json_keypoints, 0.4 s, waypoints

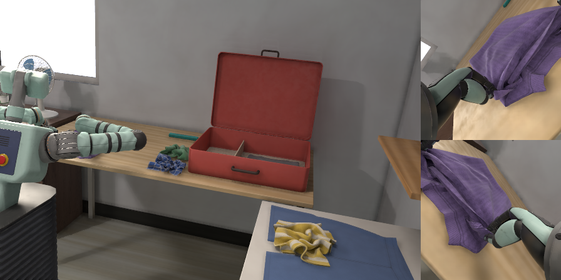R 516 -118 37, 5 0 -100, 99 14 5, 1, tips 10 34 103, 15 47 105, 3 50 105. L 525 109 36, 6 0 -100, -99 14 -6, 0, tips 10 -47 98, 17 -45 105, 2 -44 103. Base. Camera -1154 -1109 748, 93 21 -31, 24 -97 8
{"right": {"points": [509.6, -117.9, 156.7, 505.3, -119.8, 36.3, 526.4, -116.8, 37.4], "thumb": [9.7, 34.3, 102.8], "index": [15.3, 46.6, 104.5], "middle": [2.7, 49.8, 105.1]}, "left": {"points": [518.5, 109.4, 156.2, 515.6, 110.8, 35.8, 535.3, 108.0, 37.0], "thumb": [10.3, -47.2, 98.4], "index": [17.1, -44.6, 104.6], "middle": [2.0, -44.5, 103.5]}, "base": [0.0, 0.0, 0.000]}

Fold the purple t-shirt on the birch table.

{"right": {"points": [501.7, -117.6, 146.1, 497.9, -119.4, 25.8, 517.7, -116.8, 26.8], "thumb": [16.2, 58.9, 90.1], "index": [16.2, 30.5, 96.9], "middle": [3.7, 40.1, 100.7]}, "left": {"points": [509.3, 108.4, 146.2, 505.9, 109.4, 25.8, 525.7, 106.6, 26.9], "thumb": [15.9, -58.7, 90.9], "index": [16.6, -28.8, 96.7], "middle": [3.6, -37.9, 100.1]}, "base": [-0.1, 0.0, 0.000]}
